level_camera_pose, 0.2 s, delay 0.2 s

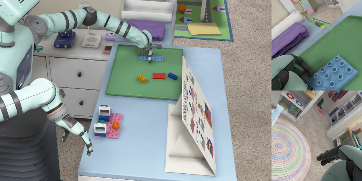R -160 932 987, 0 100 0, 88 0 -47, 81, tips 13 -10 103, 18 89 104, 3 90 105. L 114 1201 1941, 18 98 -2, -10 0 -100, 32, tips 13 -9 91, 13 -70 91, 5 -37 62. Base. Camera 1204, 2 59 81, 100 -3 0
R460733497500600500588500453081t500500500i500500500m500500500 L528800735518598498490500400032t500500500i500500500m500500500 B500500500

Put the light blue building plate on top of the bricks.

L528801735517598498490500400014t500492499i501510498m500500498
